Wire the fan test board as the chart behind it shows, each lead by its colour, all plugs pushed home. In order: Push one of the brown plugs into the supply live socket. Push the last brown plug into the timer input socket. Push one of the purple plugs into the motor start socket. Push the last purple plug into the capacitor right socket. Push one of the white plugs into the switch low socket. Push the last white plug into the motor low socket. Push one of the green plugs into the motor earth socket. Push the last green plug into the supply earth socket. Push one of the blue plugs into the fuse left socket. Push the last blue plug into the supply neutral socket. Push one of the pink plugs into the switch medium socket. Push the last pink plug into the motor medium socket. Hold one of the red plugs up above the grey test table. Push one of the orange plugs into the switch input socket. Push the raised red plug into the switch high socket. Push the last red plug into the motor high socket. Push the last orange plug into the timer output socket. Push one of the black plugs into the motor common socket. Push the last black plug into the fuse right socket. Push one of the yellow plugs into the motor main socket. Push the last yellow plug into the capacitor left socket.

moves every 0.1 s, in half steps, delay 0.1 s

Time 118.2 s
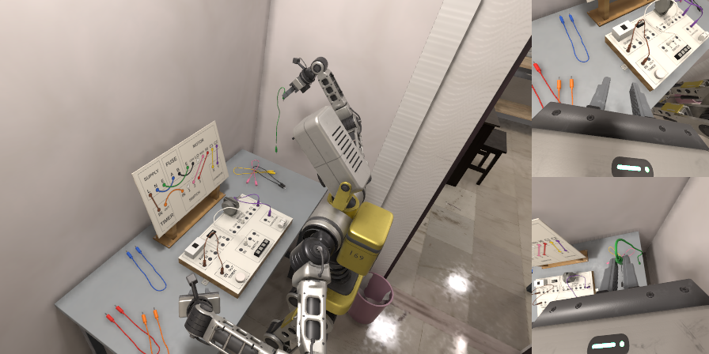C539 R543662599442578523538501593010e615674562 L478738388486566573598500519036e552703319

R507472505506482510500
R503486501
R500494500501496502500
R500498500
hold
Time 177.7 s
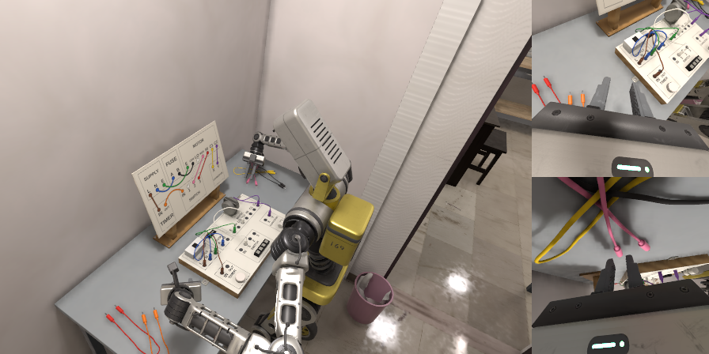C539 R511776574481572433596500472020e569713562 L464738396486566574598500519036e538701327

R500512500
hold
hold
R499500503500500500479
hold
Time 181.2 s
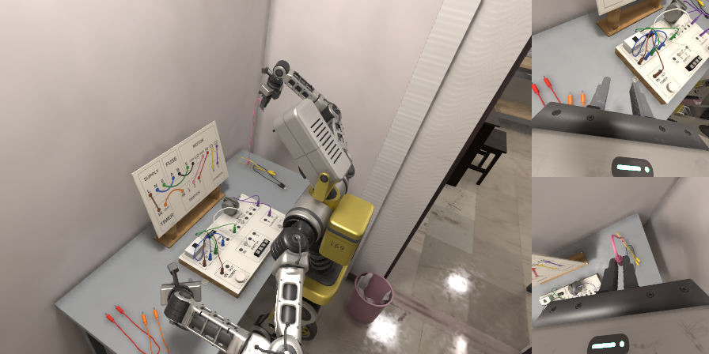C539 R519678600468592522560501580010e593667569 L464738396486566574598500519036e538701327

R499408519518468529500e522482494
R499410519517468530500
R500420516515470526500
R500432512510474522500
R500450509507482517500
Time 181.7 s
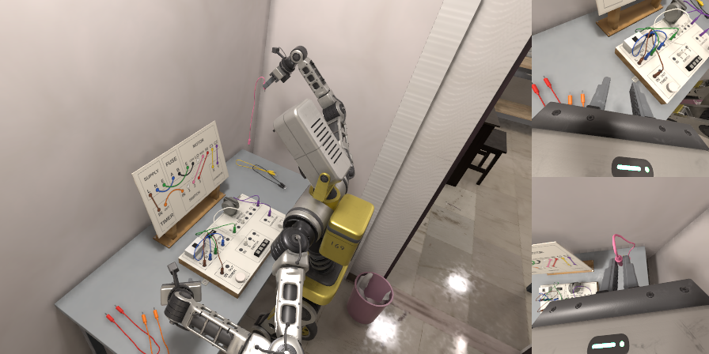C539 R519655605441578521535501594010e595663567 L464738396486566574598500519036e538701327

R500468504506490510500
R499484503503494505500
hold
hold
hold
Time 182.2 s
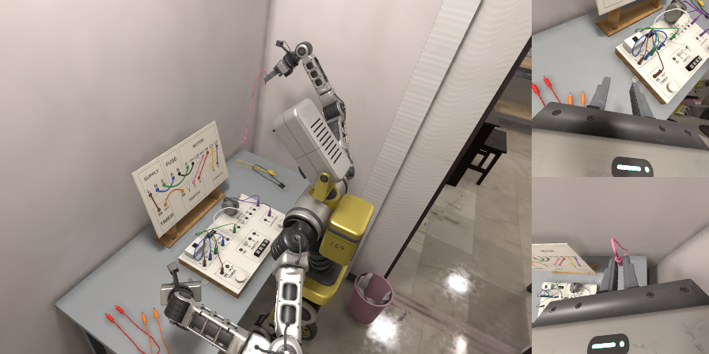C539 R519651605436574519529500596010e595662567 L464738396486566574598500519036e538701327

hold
hold
hold
hold
hold
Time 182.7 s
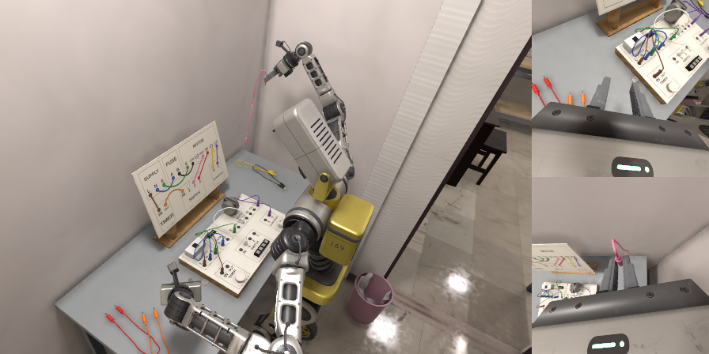C539 R519651605436575520529500596010e595662567 L464738396486566574598500519036e538701327

hold
hold
hold
hold
hold
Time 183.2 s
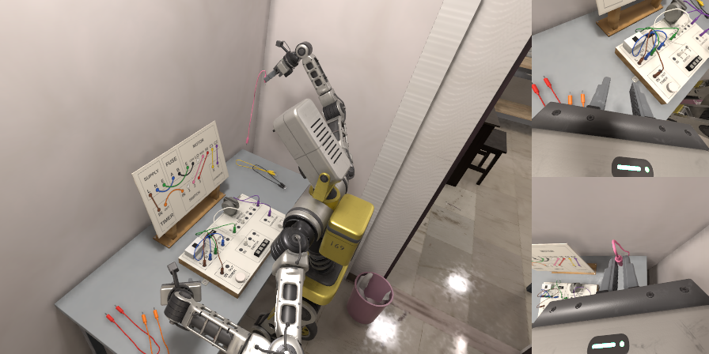C539 R519651605436575519530500596010e595662567 L464738396486566574598500519036e538701327

hold
hold
hold
hold
hold
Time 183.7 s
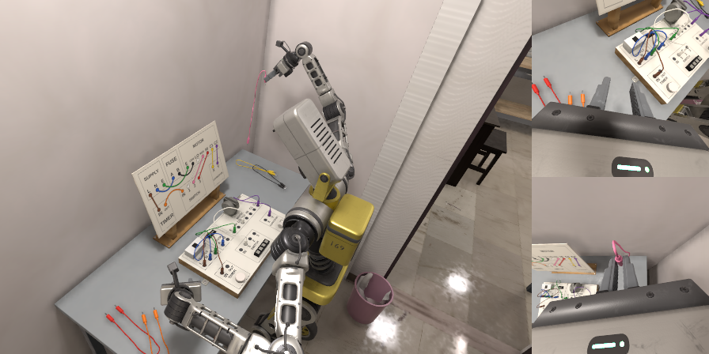C539 R519651605436575520530500596010e595662567 L464738396486566574598500519036e538701327

hold
hold
hold
hold
hold
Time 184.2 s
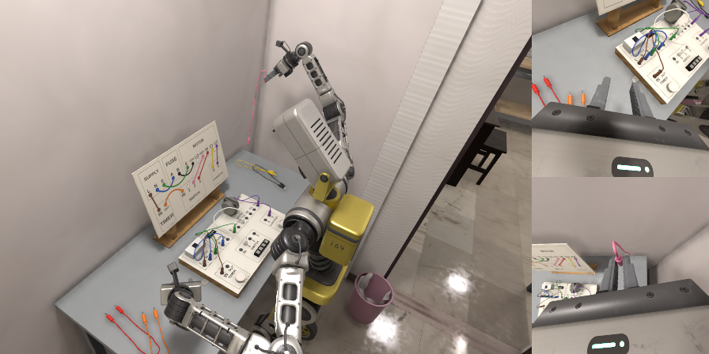C539 R519651605436575520529500596010e595662567 L464738396486566574598500519036e538701327

hold
hold
hold
hold
hold
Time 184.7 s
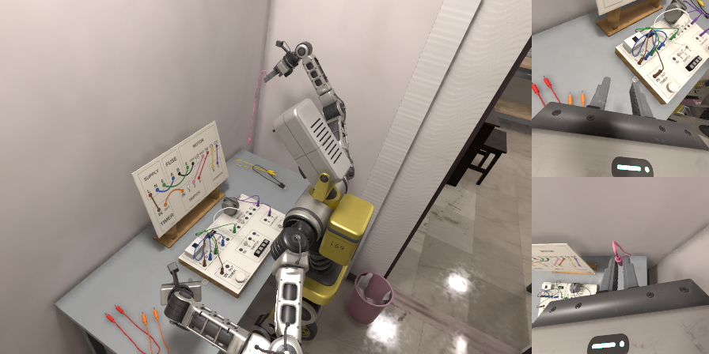C539 R519651605436575520529500596010e595662567 L464738396486566574598500519036e538701327

hold
hold
hold
hold
hold
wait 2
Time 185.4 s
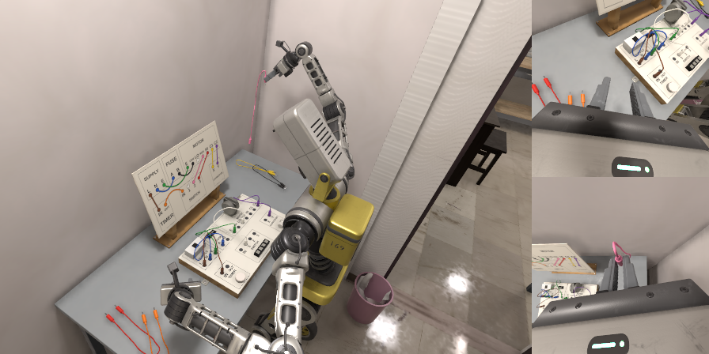C539 R519651605436575520529500596010e595662567 L464738396486566574598500519036e538701327

hold
hold
B497500500
B486500500
B471500500
B461500500
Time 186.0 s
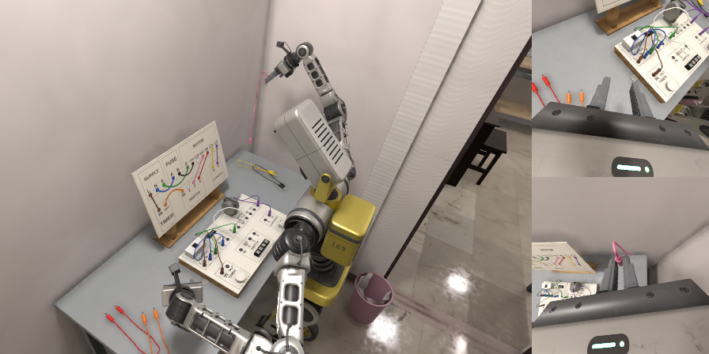C539 R523652603437575519529500596010e600662564 L468738393486566574598500518036e542701324

B462500500
B473500500
hold
hold
hold
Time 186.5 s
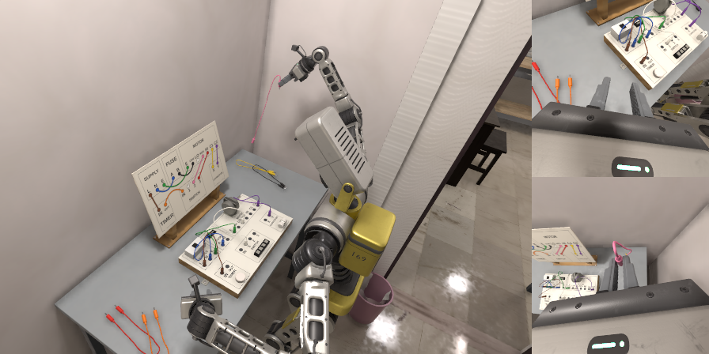C539 R534651597436574520530500596010e610662559 L479738387486566574598500519036e553701318

hold
hold
hold
hold
hold
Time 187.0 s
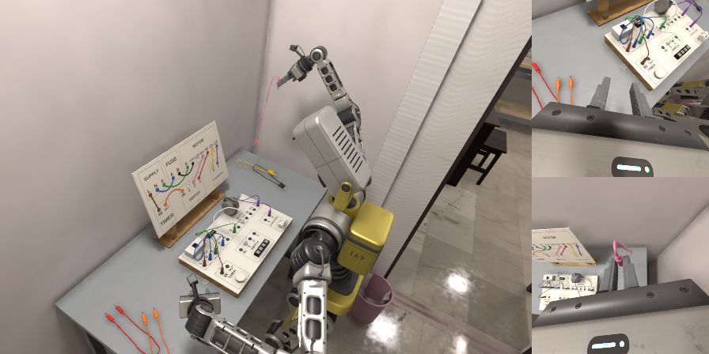C539 R533651597436575519529500596011e610662559 L478738388486566574598500519036e552701319

hold
hold
hold
hold
hold
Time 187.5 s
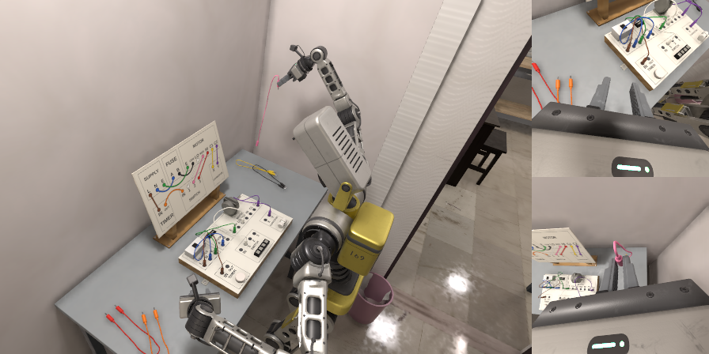C539 R533651597436575520529500596011e610662559 L478738388486566574598500519036e552701319

hold
hold
hold
R502508492
R504518482
